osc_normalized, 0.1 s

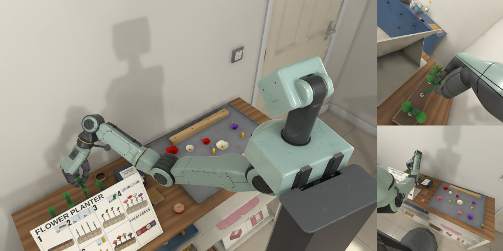R 548 537 205, -3 4 -100, -38 92 5, 1, tips 20 41 148, 21 69 150, 8 53 83, -13 49 74. Base. Camera -337 438 1215, 68 -30 -67, -41 -91 -1

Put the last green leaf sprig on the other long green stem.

[0.000, -0.002, -0.023, 0.000, 0.000, 0.000, 1.00, 0.000, 0.000, 0.000, 0.000, 0.000, 0.000, 0.000, 0.000, 0.000, 0.000, 0.000, 0.000, 0.000, 0.000, 0.000]
